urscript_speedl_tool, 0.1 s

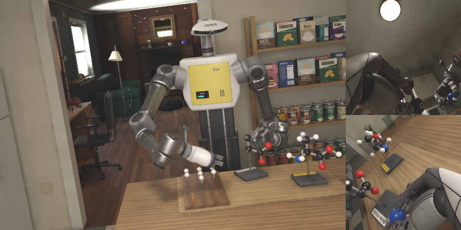R 124 516 1591, 49 43 75, 70 31 -64, 19, tips 15 31 134, 26 67 136, 7 67 135, -11 47 60. L 307 501 1694, -64 27 -72, 13 96 24, 14, tips 16 -36 135, 25 -65 135, 7 -65 136, -11 -43 71. Base. Camera 648, -2 19 98, 99 12 0

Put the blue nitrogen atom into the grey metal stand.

speedl(in_tool([0.045, 0.057, 0.075, 0.14, 0.63, 0.18]), a=5) # right
rq_move(243) # right
set_thumb([0.000, 0.000, 0.000]) # right
set_index([0.000, 0.000, 0.000]) # right
set_middle([0.000, 0.000, 0.000]) # right
set_ring([0.000, 0.000, 0.000]) # right
speedl(in_tool([0.000, 0.000, 0.000, 0.00, 0.00, 0.00]), a=5) # left
rq_move(222) # left
set_thumb([0.000, 0.000, 0.000]) # left
set_index([0.000, 0.000, 0.000]) # left
set_middle([0.000, 0.000, 0.000]) # left
set_ring([0.000, 0.000, 0.000]) # left
set_base([0.000, 0.000, 0.00])
